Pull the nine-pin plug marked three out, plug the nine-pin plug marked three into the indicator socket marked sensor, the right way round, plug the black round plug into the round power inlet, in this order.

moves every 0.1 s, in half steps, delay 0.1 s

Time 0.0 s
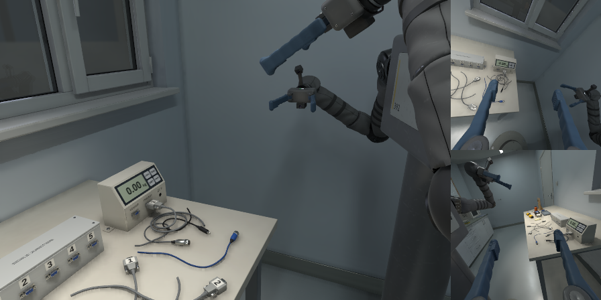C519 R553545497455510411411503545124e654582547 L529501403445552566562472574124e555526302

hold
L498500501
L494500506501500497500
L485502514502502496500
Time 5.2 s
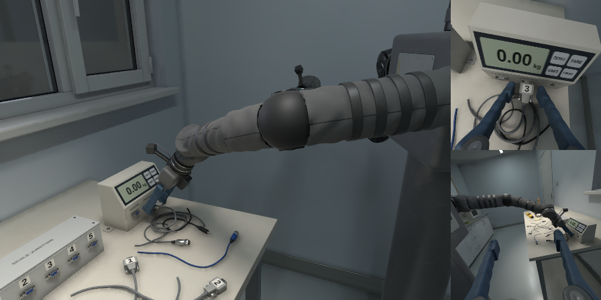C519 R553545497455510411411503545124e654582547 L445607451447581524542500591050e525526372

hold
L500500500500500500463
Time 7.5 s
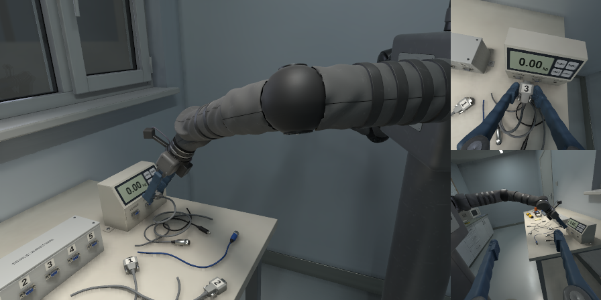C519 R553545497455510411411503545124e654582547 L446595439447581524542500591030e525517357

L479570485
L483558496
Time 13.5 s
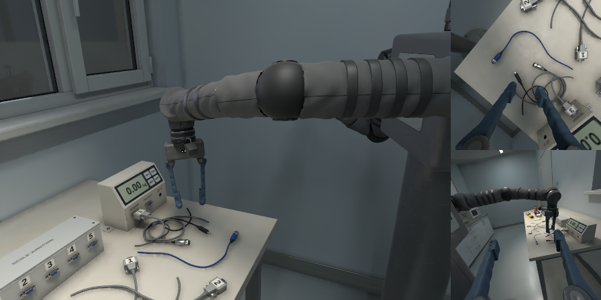C519 R553545497455510411411503545124e654582547 L477597431510599486404505471044e525515380

L533530496475422490500
L524530497475432494500
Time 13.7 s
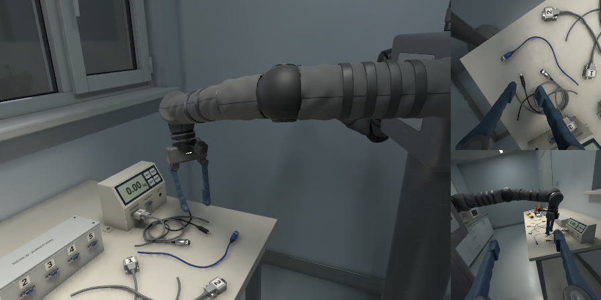C519 R553545497455510411411503545124e654582547 L480599431517597482413505450044e526518385

L515528498478444495500
L509522499482458497500
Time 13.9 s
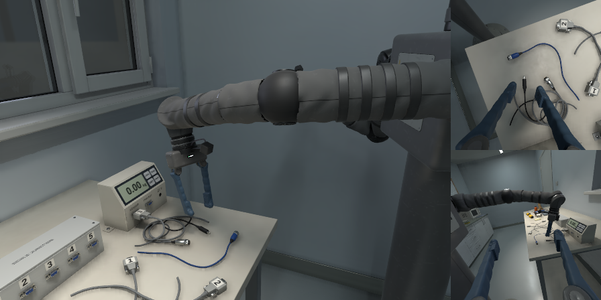C519 R553545497455510411411503545124e654582547 L481602431522595479424503436044e527520390

L504514500489474497500
hold
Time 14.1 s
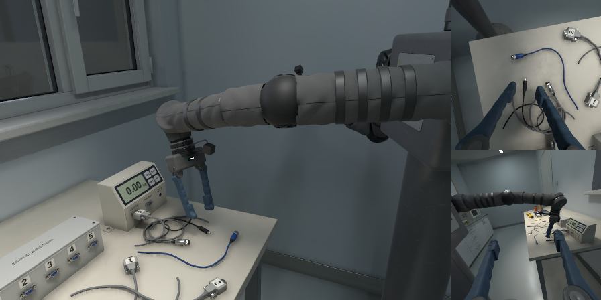C519 R553545497455510411411503545124e654582547 L482603431525594477430501428044e529522394

hold
hold
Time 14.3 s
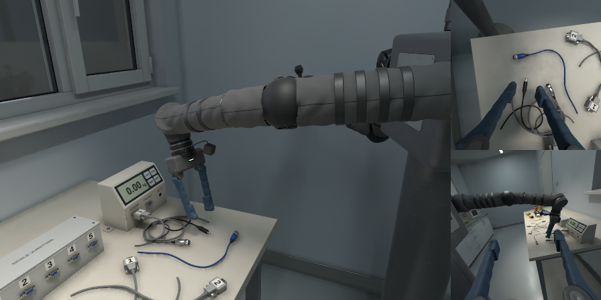C519 R553545497455510411411503545124e654582547 L482603431525594477432501427044e529523395

hold
L502526499498498501476
L503548501
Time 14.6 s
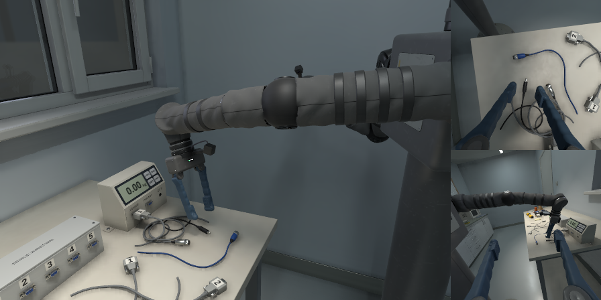C519 R553545497455510411411503545124e654582547 L482604431525594477432500427044e529523395

L504562500
L503558501
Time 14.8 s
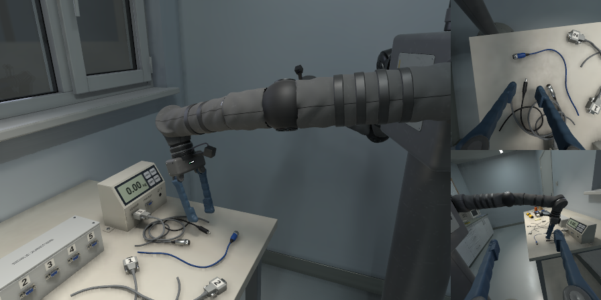C519 R553545497455510411411503545124e654582547 L482608431525594476432500426044e530527397

L501546502
L500534500
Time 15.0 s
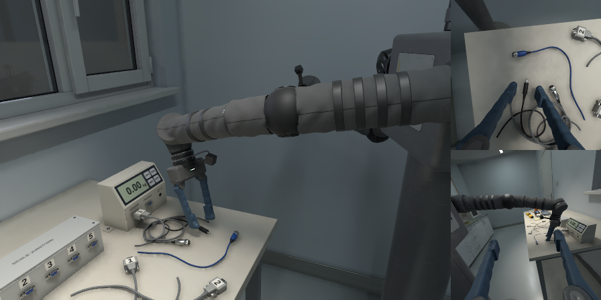C519 R553545497455510411411503545124e654582547 L483613431526594476432500426022e531530399

L500522500
hold
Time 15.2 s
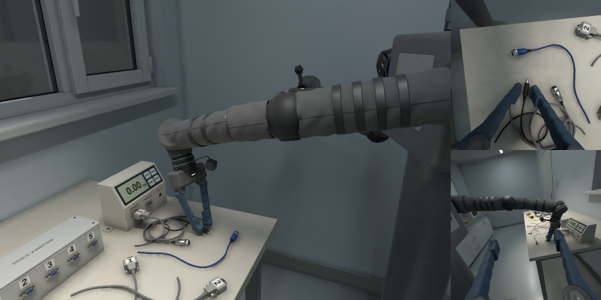C519 R553545497455510411411503545124e654582547 L483615431525594476432500426020e532531400

hold
hold
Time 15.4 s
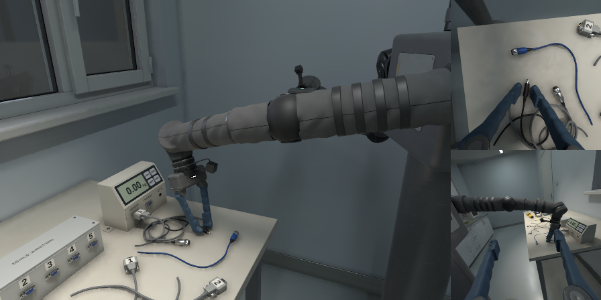C519 R553545497455510411411503545124e654582547 L483616431525594476432500426020e532532400

L498502501500500500480
hold
hold
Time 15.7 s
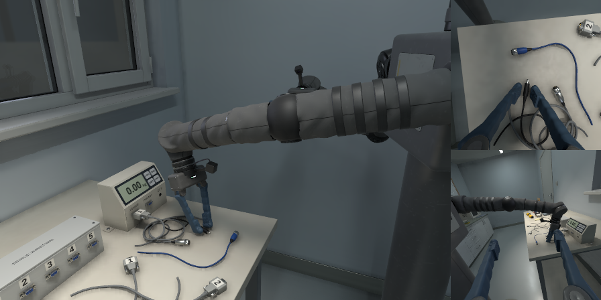C519 R554545497455510411411503545124e654582547 L483616431525594476432500427020e532532400

hold
hold
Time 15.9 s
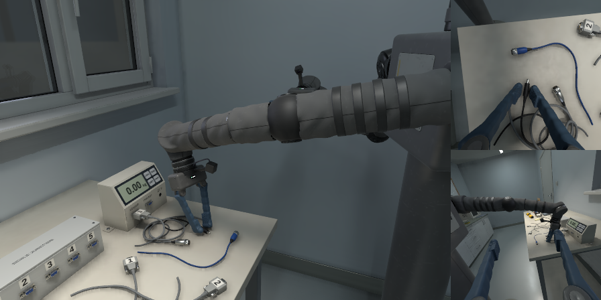C519 R553545497455510411411503545124e654582547 L482616431525594476432500427010e532532401

hold
hold
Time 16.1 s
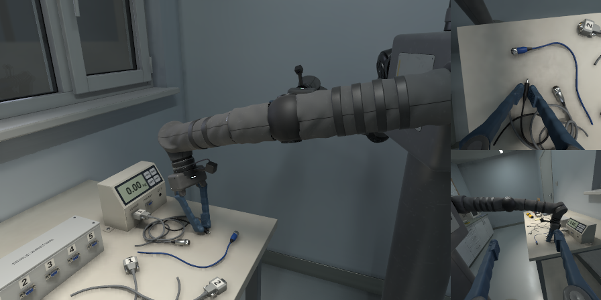C519 R553545497455510411411503545124e654582547 L482616431525594476432500426009e532532401

hold
L498482501503502501500
L498466504504508500500
L494460506512526500500
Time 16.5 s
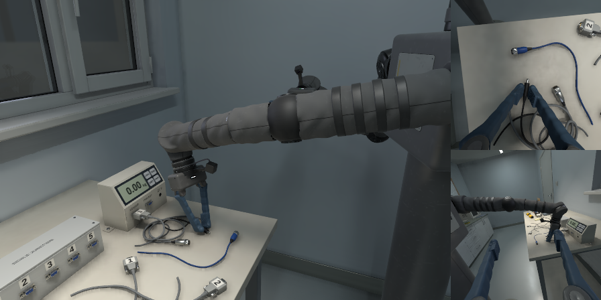C519 R553545497455510411411503545124e654582547 L482615431525594477432500427009e531530399

L495468508520544497500
L492474510527558497500
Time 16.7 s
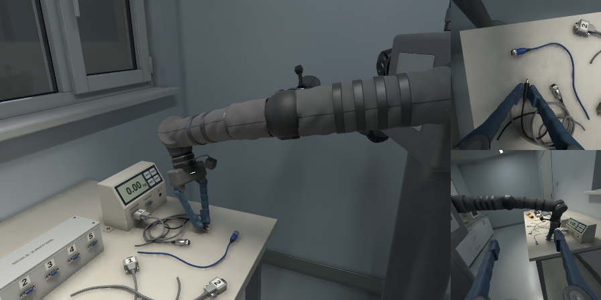C519 R553545497455510411411503545124e654582547 L482612432523595478427502432009e529527395

L491478513529566498500
L487480517529572501500
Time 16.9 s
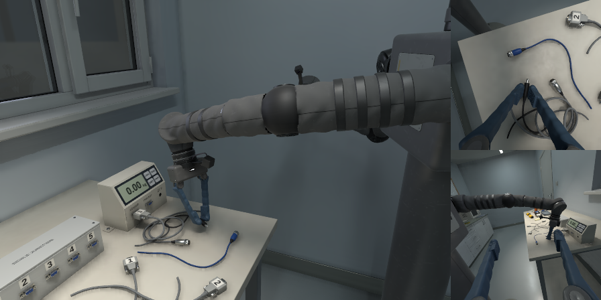C519 R553545497455510411411503545124e654582547 L481610432521596481416507446009e528525389

L487484520527574502500
L486486523528576504500
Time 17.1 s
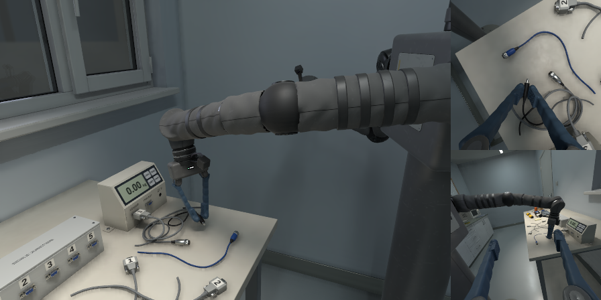C519 R553545497455510411411503545124e654582547 L480608434517597485407511465009e527523386

L484488524527576505500
L483488525524576508500
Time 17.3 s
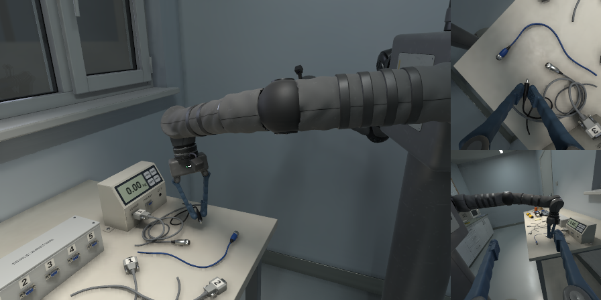C519 R553545497455510411411503545124e654582547 L479607435513599489402512486009e526522383

L480490529522576510500
L479494530521576511500
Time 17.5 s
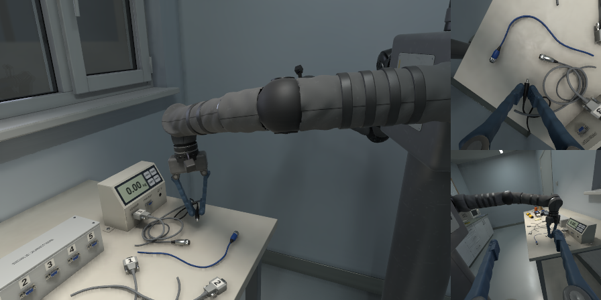C519 R553545497455510411411503545124e654582547 L478606438509599494401510508009e526521381

L478496533519576512500
L477498535517576513500
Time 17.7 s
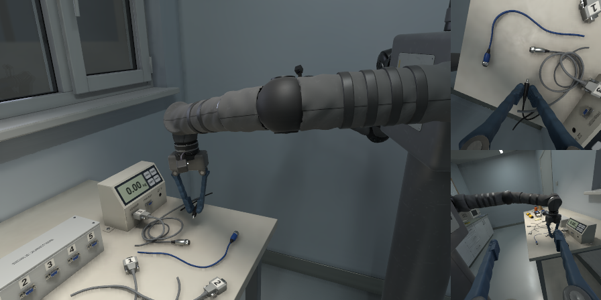C519 R553545497455510411411503545124e654582547 L476605440505600498405506530009e525521380

L477498535517578515500
L475498535515578517500
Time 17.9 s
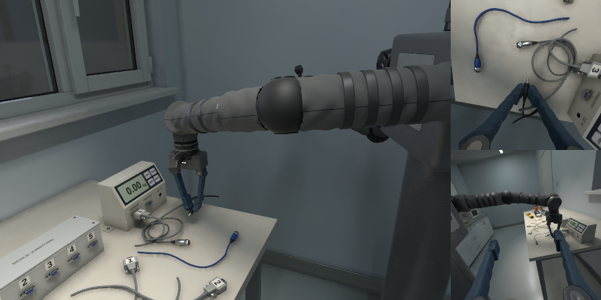C519 R553545497455510411411503545124e654582547 L474605443502600502413501549009e525521379

L473500536514576519500
L472500539511576521500
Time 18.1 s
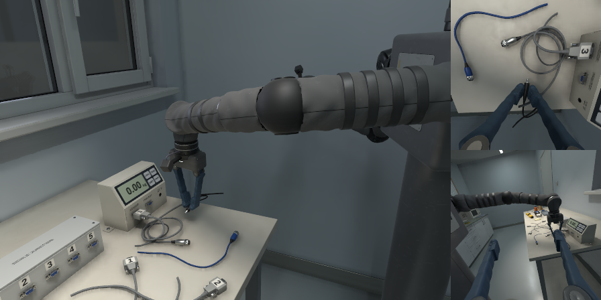C519 R553545497455510411411503545124e654582547 L472605446498600506426494567009e525521379

L471502540510576524500
L469502541509576525500
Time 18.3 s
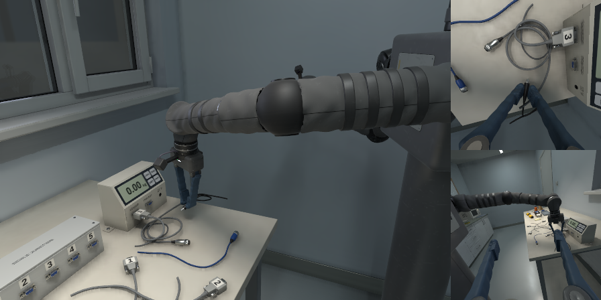C519 R553545497455510411411503545124e654582547 L470605449494599510443488581009e526522379

L468502539509576525500
L467502537505576527500
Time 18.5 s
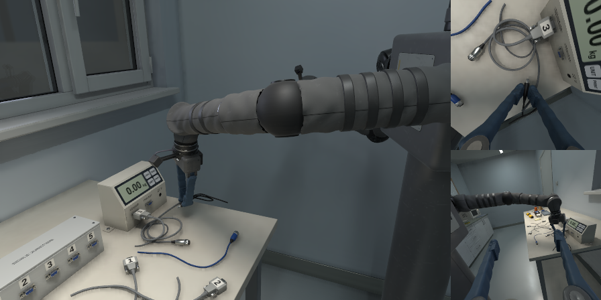C519 R553545497455510411411503545124e654582547 L467605452490598514462483591009e526523380

L467504537504574528500
L466504536503574531500
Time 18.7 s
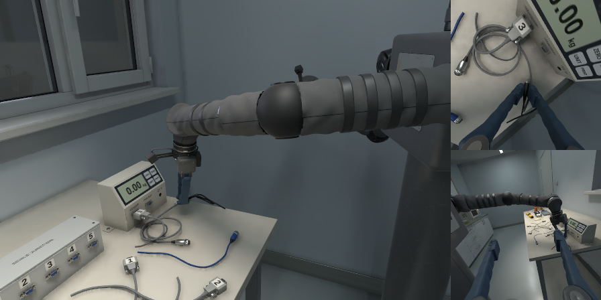C519 R553545497455510411411503545124e654582547 L465606455486597518484479597009e526524381

L466504533503572531500
L468502527502566529500
